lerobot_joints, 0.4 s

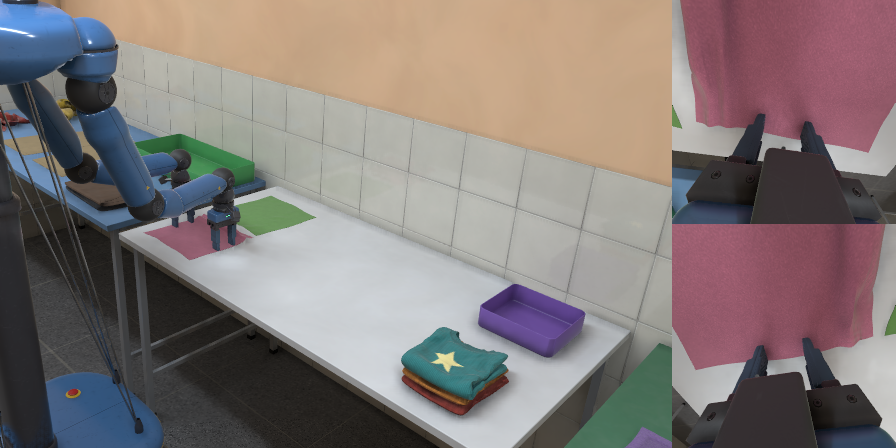R joints -13 17 76 0 -93 -77, 529 -115 13, 0 0 -100, 100 0 0, 52. L joints -12 17 76 0 -93 -79, 530 121 13, 0 0 -100, -100 1 0, 52. Torso joints 709. Base. Camera -638 -1684 953, 67 62 -40, 69 -72 5
{"right_j1.pos": -12.5, "right_j2.pos": 16.9, "right_j3.pos": 76.3, "right_j4.pos": 0.2, "right_j5.pos": -93.0, "right_j6.pos": -77.2, "right_grip.pos": 55, "left_j1.pos": -11.9, "left_j2.pos": 17.0, "left_j3.pos": 76.1, "left_j4.pos": 0.0, "left_j5.pos": -93.1, "left_j6.pos": -78.8, "left_grip.pos": 56, "t1.pos": 708.6, "forward.pos": 0.0, "left.pos": 0.0, "turn_left.pos": 0.0}

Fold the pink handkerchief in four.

{"right_j1.pos": -12.5, "right_j2.pos": 17.1, "right_j3.pos": 75.4, "right_j4.pos": 0.2, "right_j5.pos": -92.4, "right_j6.pos": -77.2, "right_grip.pos": 51, "left_j1.pos": -11.9, "left_j2.pos": 17.1, "left_j3.pos": 75.3, "left_j4.pos": 0.0, "left_j5.pos": -92.4, "left_j6.pos": -78.8, "left_grip.pos": 50, "t1.pos": 708.1, "forward.pos": 0.0, "left.pos": -0.1, "turn_left.pos": 0.0}
